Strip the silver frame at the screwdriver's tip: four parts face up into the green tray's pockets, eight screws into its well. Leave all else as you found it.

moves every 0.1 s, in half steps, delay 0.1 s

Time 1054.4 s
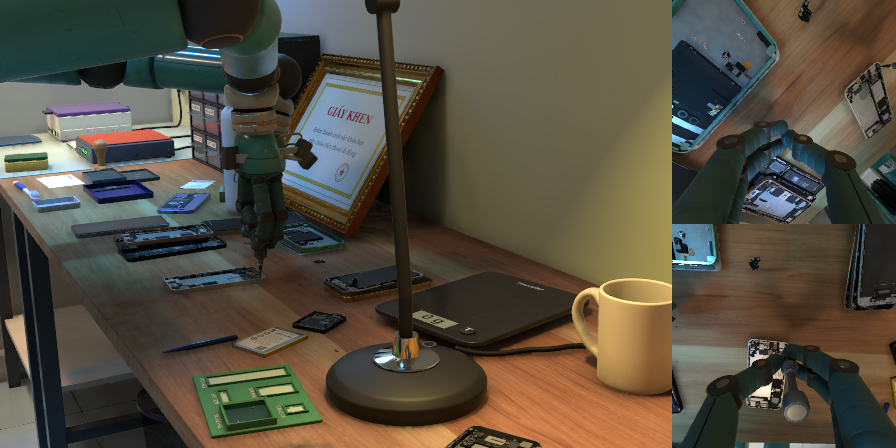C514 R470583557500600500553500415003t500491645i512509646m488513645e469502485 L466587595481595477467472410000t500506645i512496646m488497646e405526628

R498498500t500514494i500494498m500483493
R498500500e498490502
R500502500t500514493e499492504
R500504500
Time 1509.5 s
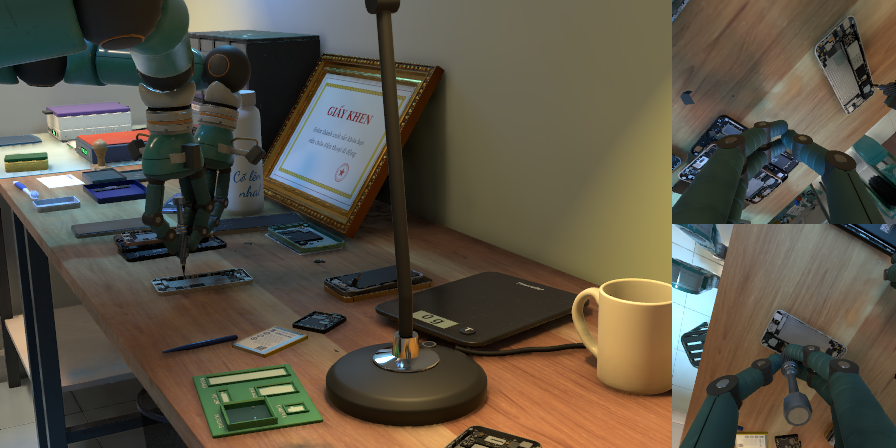C514 R444581549500600500574500568004t500491645i512509646m488513646e446500478 L447583587480595477467471410000t500506645i512496646m488497646e385523614

R503500504500606500500t500521489m500477489
R503500504502606500500e497488507
R504500501502606500500
R504498501500606500500
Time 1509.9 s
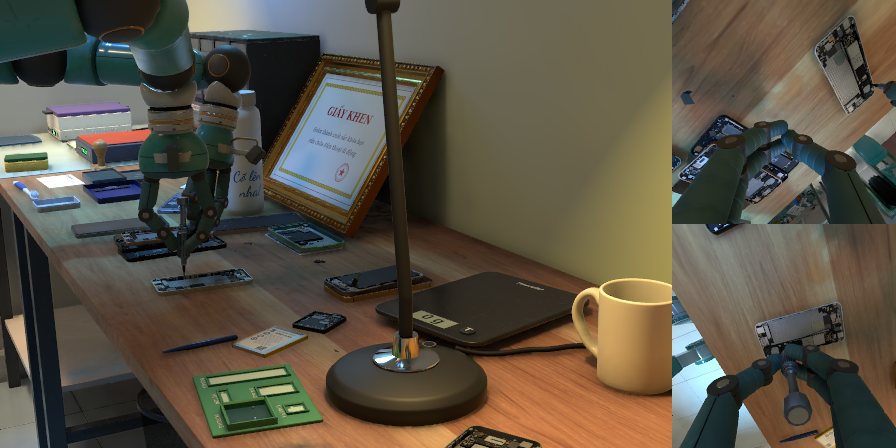C514 R444582550500600500600500506003t500491645i512509646m488513645e446499479 L447583587480595477467471410000t500506645i512496646m488497646e385523614

R504500501500606500500
R504500501500604500500e497486505
R504500499502598500500
R502504500500562500500
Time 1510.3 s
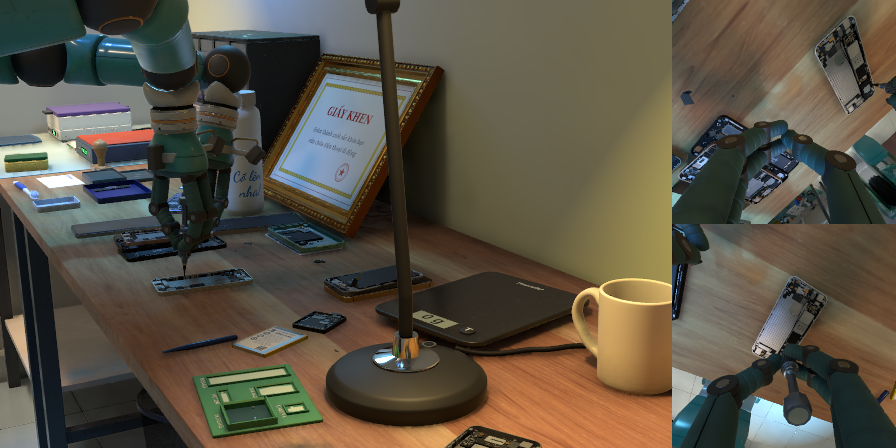C514 R445582550500600500569500428003t500491645i512509646m488513645e445496480 L447583587480595477467471410000t500506645i512496646m488497646e385523614

R500510500500524500500
R498514500t500518490i500492496m500479490
R498510500t500514493i500495498m500482492
R500506500
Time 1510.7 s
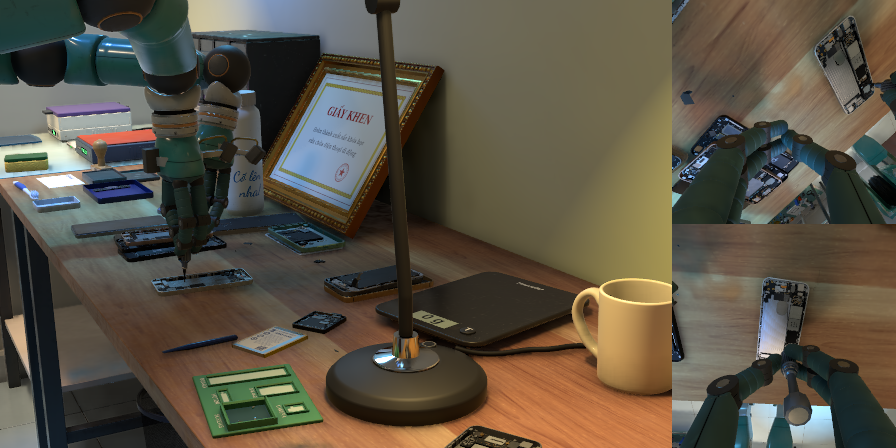C514 R445583550500600500554500416003t500491645i512509646m488513645e445498481 L447583587480595477467471410000t500506645i512496646m488497646e385523614

R500504500
R500504500
R500504500
hold
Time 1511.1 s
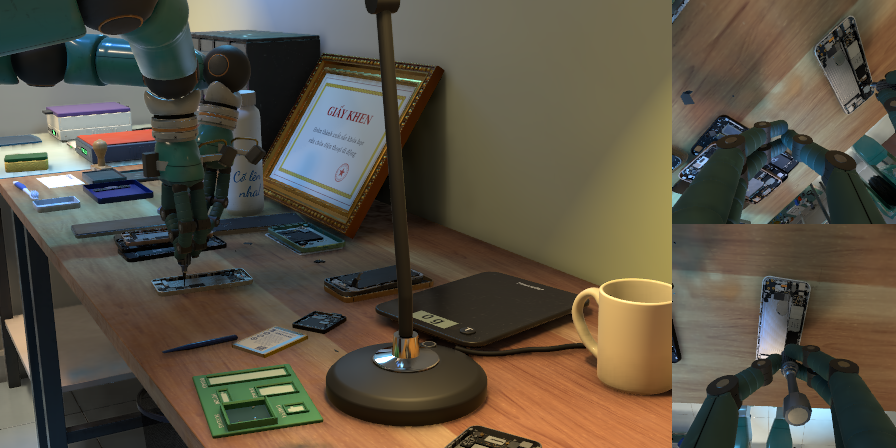C514 R445584550500600500554500416004t500490645i512509646m488513645e445498481 L447583587480595477467471410000t500506645i512496646m488497646e385523614

Rt500516492i500493497m500481491
Rt500519490i500491496m500479490
Rt500521489i500490496m500477489
hold
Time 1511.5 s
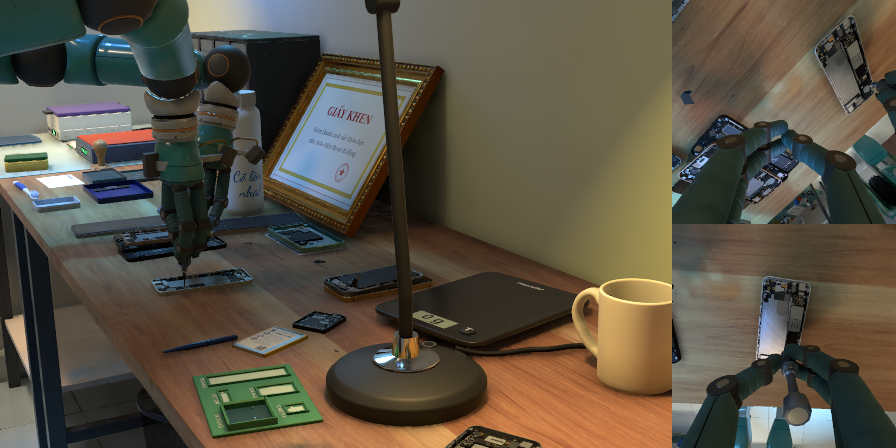C514 R445584550500600500555500416003t500491645i512509646m488513645e445498481 L447583587480595477467471410000t500506645i512496646m488497646e385523614

hold
hold
hold
hold
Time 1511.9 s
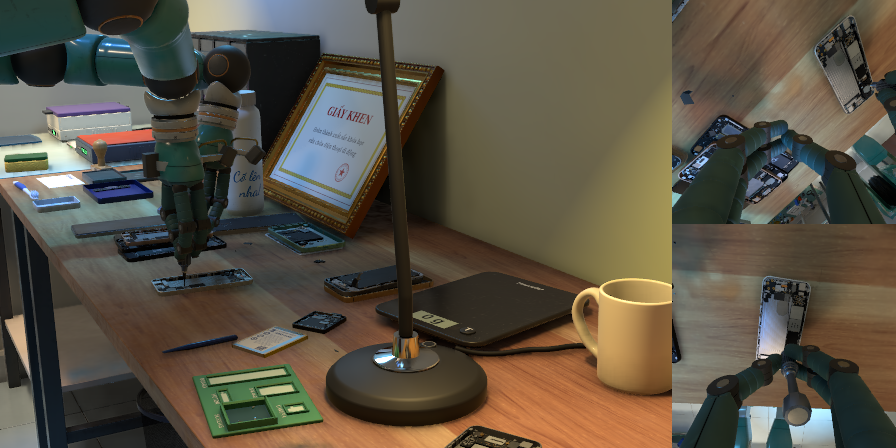C514 R445584550500600500555500416003t500491645i512509646m488513645e445498481 L447583587480595477467471410000t500506645i512496646m488497646e385523614

hold
hold
hold
hold
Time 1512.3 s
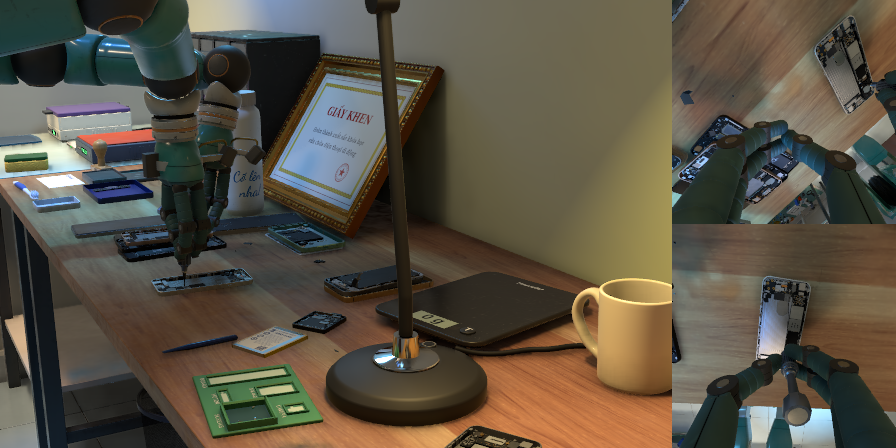C514 R445584550500600500555500416003t500491645i512509646m488513645e445498481 L447583587480595477467471410000t500506645i512496646m488497646e385523614

hold
R500500500
R500498500
hold
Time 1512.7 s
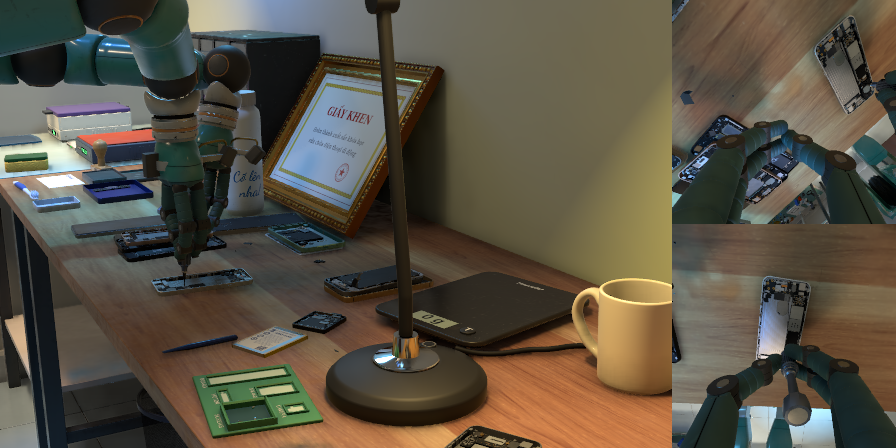C514 R445584550500600500555500416003t500491645i512509646m488513645e445498481 L447583587480595477467471410000t500506645i512496646m488497646e385523614

R500498498t500515493i500495498m500481492
Rt500514493m500482492
R500502500
R500504500i500495498
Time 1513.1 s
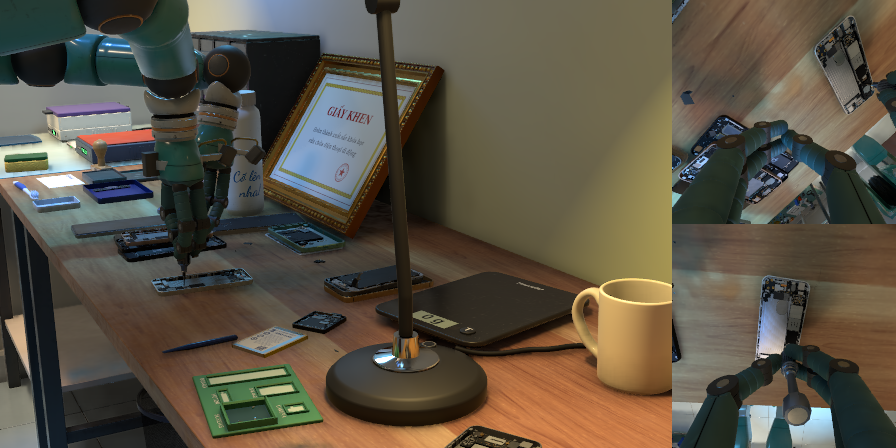C514 R445584550500600500555500416004t500490645i512509646m488513646e445498480 L447583587480595477467471410000t500506645i512496646m488497646e385523614

R500504500
Rt500515493i500494498
hold
R500504500t500518491i500492497m500480491
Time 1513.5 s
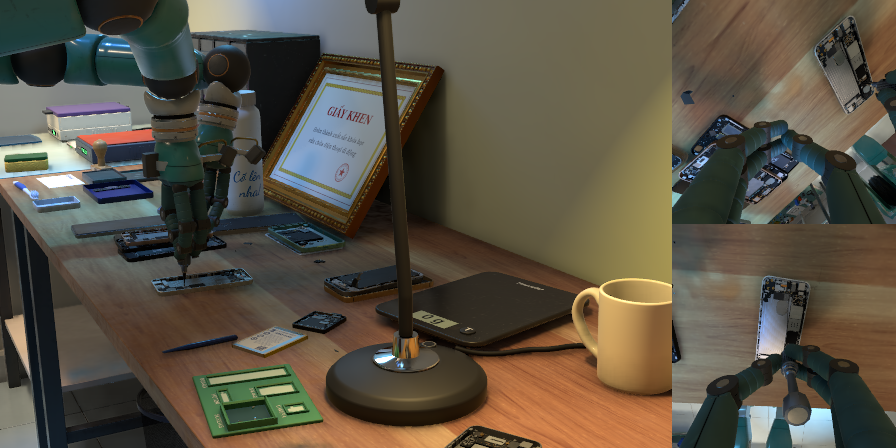C514 R445584550500600500555500416004t500490645i512509646m488513645e445498480 L447583587480595477467471410000t500506645i512496646m488497646e385523614

Rt500520490i500491496m500478490
Rt500521489i500490496m500477489
hold
hold
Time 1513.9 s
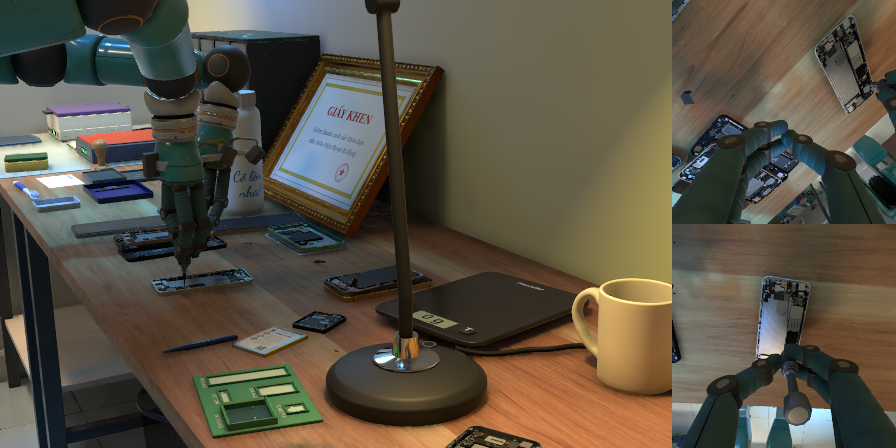C514 R445584550500600500555500416003t500491645i512509646m488513645e445498481 L447583587480595477467471410000t500506645i512496646m488497646e385523614

hold
hold
hold
hold
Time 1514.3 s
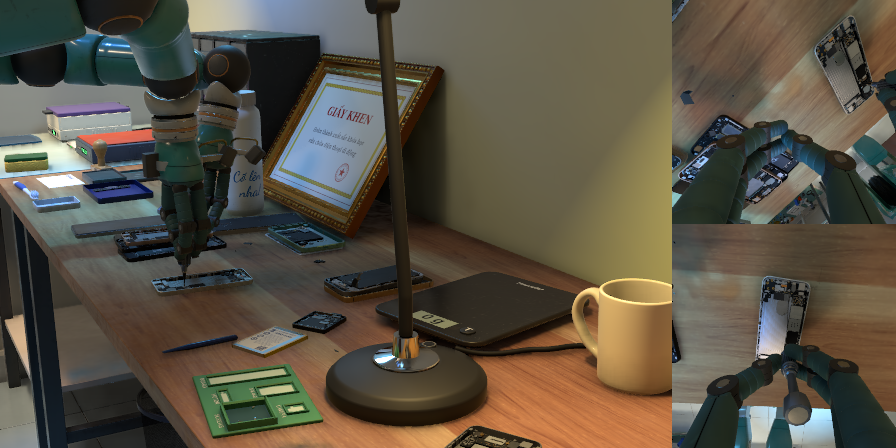C514 R445584550500600500555500416003t500491645i512509646m488513645e445498481 L447583587480595477467471410000t500506645i512496646m488497646e385523614

hold
hold
hold
R500500500
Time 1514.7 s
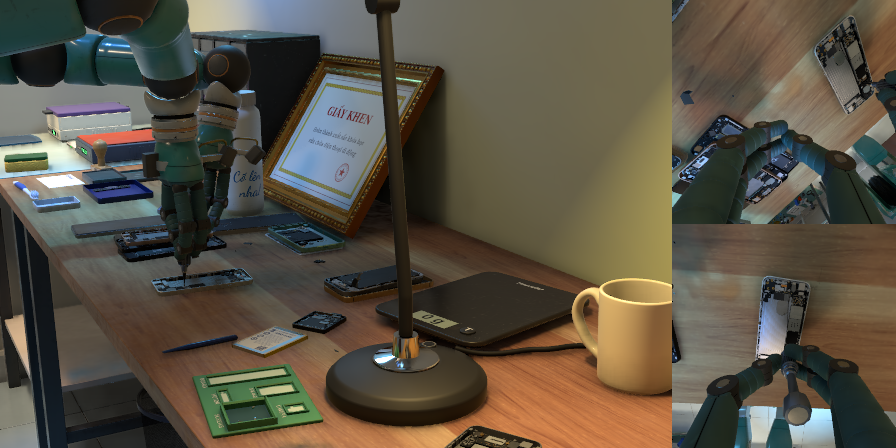C514 R445584550500600500555500416003t500491645i512509646m488513645e445498481 L447583587480595477467471410000t500506645i512496646m488497646e385523614

R500498500
R500498500t500518490i500492496m500479490
Rt500514493i500495498m500482492
R500500500
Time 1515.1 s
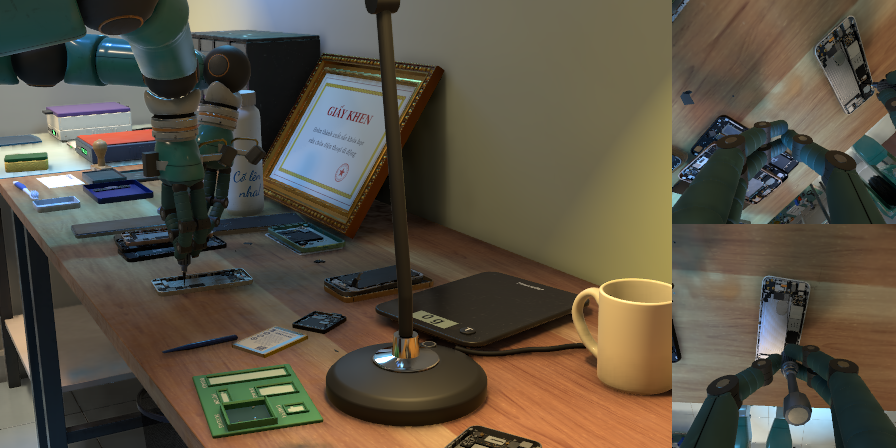C514 R445584550500600500555500416004t500490645i512509646m488513646e445498480 L447583587480595477467471410000t500506645i512496646m488497646e385523614

R500502500
R500504500
R500504500
hold
Rt500516492i500493497m500481491
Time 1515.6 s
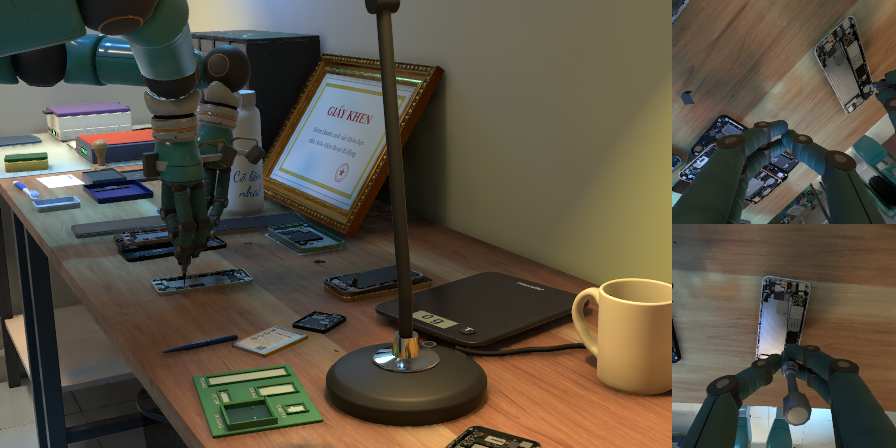C514 R445584550500600500555500416004t500490645i512509646m488513645e445498481 L447583587480595477467471410000t500506645i512496646m488497646e385523614

Rt500519490i500491496m500479490
Rt500521489i500490496m500477489
hold
hold
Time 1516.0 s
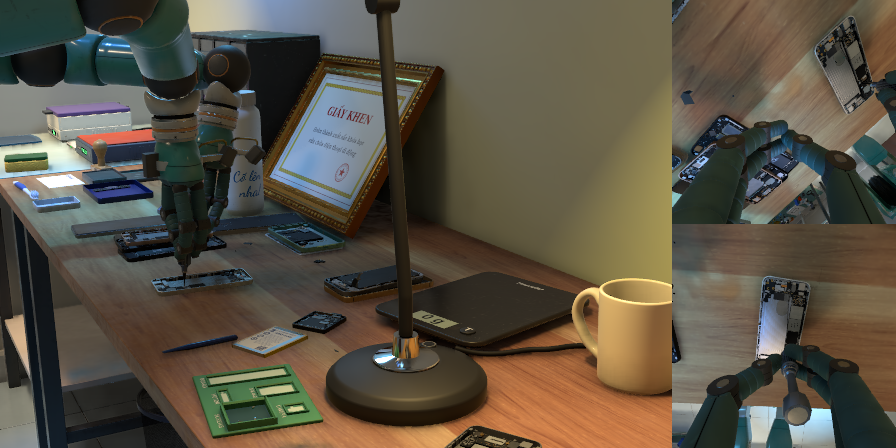C514 R445584550500600500555500416003t500491645i512509646m488513645e445498481 L447583587480595477467471410000t500506645i512496646m488497646e385523614

hold
hold
hold
hold
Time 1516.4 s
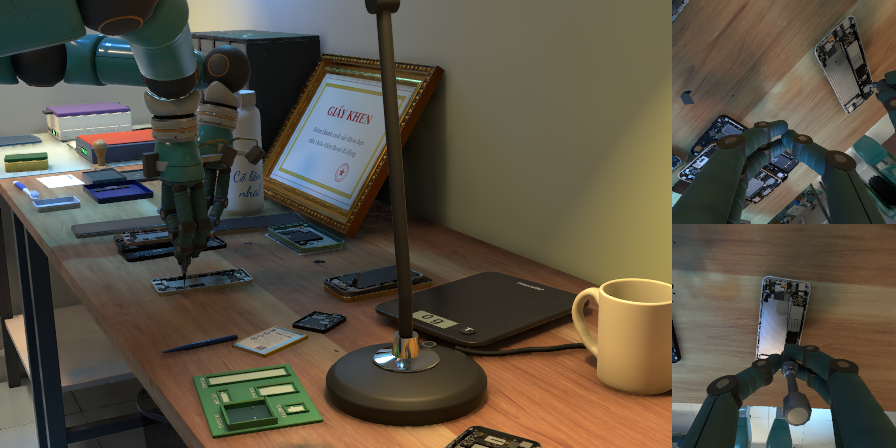C514 R445584550500600500555500416003t500491645i512509646m488513645e445498481 L447583587480595477467471410000t500506645i512496646m488497646e385523614

hold
hold
hold
hold
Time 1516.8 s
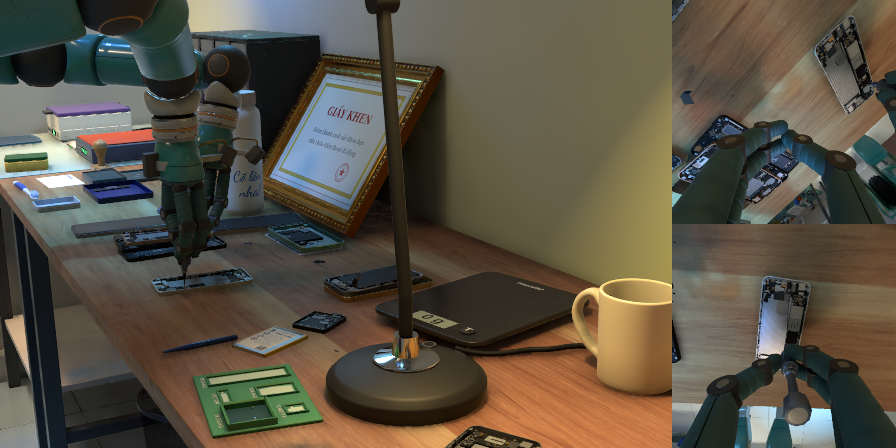C514 R445584550500600500555500416003t500491645i512509646m488513645e445498481 L447583587480595477467471410000t500506645i512496646m488497646e385523614

R500500498
R500498498
Rt500518491i500492497m500479491
Rt500514493i500495498m500482492
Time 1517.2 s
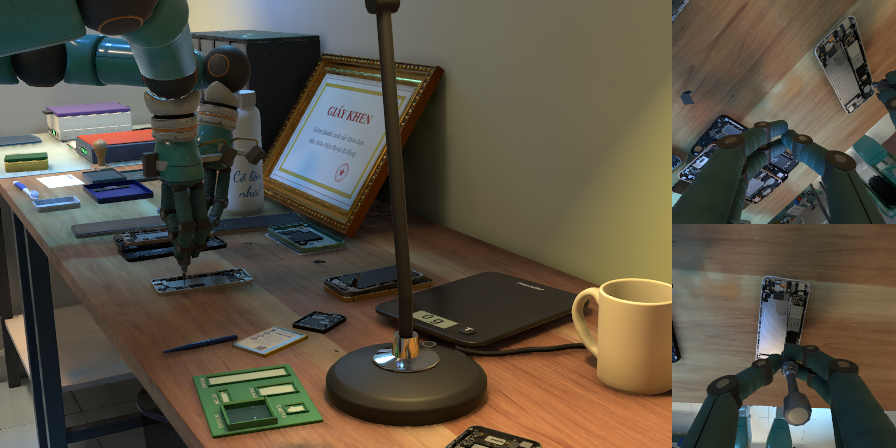C514 R445584550500600500555500416003t500491645i512509646m488513646e445498480 L447583587480595477467471410000t500506645i512496646m488497646e385523614

R500500500
R500502500
R500504500
R500504500
Rt500515493
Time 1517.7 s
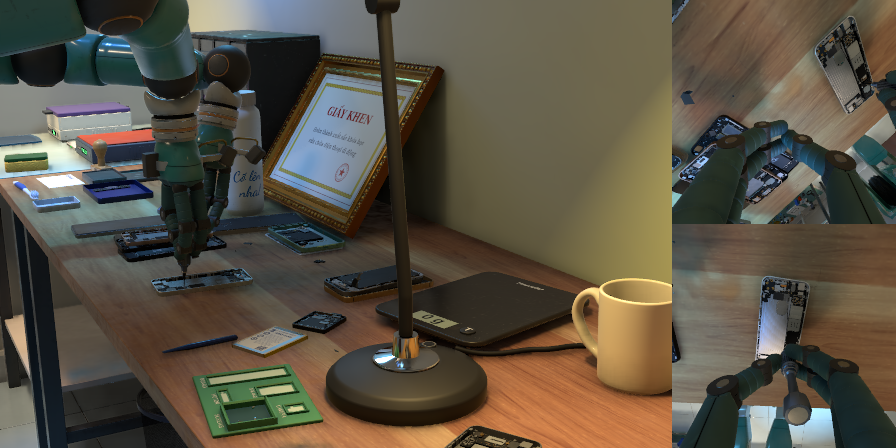C514 R445584550500600500555500416004t500490645i512509646m488513646e445498480 L447583587480595477467471410000t500506645i512496646m488497646e385523614

R500504500t500518491i500492497m500480491
Rt500520490i500491496m500478490
Rt500521489i500490495m500477489
hold
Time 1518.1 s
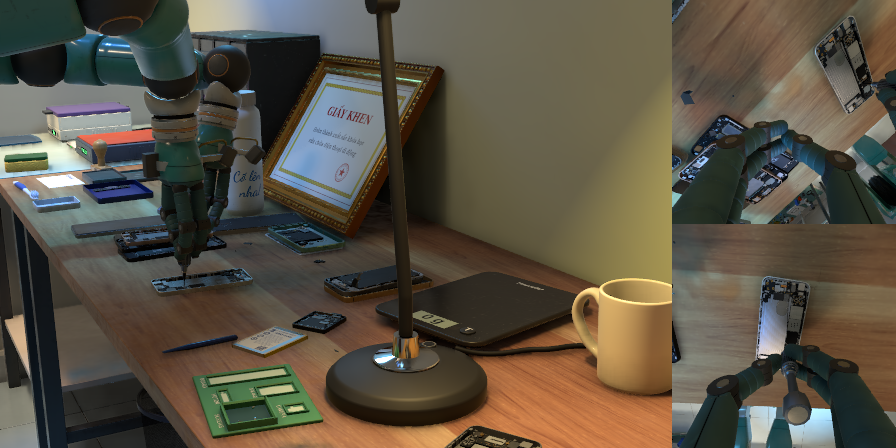C514 R445584550500600500555500416003t500491645i512509646m488513646e445498480 L447583587480595477467471410000t500506645i512496646m488497646e385523614

hold
hold
hold
hold
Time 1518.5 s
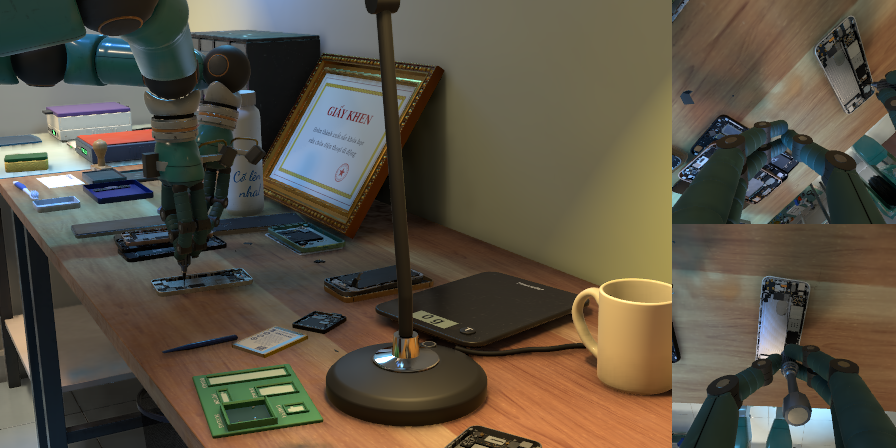C514 R445584550500600500555500416003t500491645i512509646m488513645e445498480 L447583587480595477467471410000t500506645i512496646m488497646e385523614

hold
hold
hold
R500504500
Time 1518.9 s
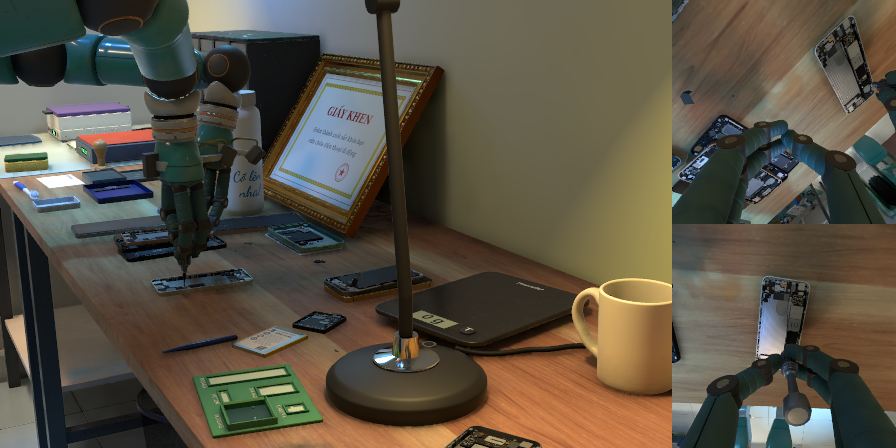C514 R445584550500600500555500416003t500491645i512509646m488513645e445498480 L447583587480595477467471410000t500506645i512496646m488497646e385523614

hold
R500502500
R500500500
R500498500
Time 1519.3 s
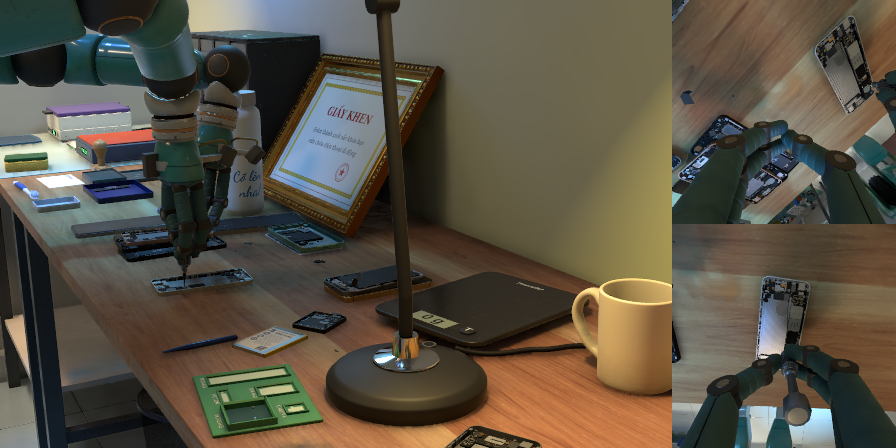C514 R445584550500600500555500416003t500491645i512509646m488513645e445498480 L447583587480595477467471410000t500506645i512496646m488497646e385523614

Rt500519490i500492497m500479490
Rt500514493i500496499m500482492
R500502500
R500504500i500495498
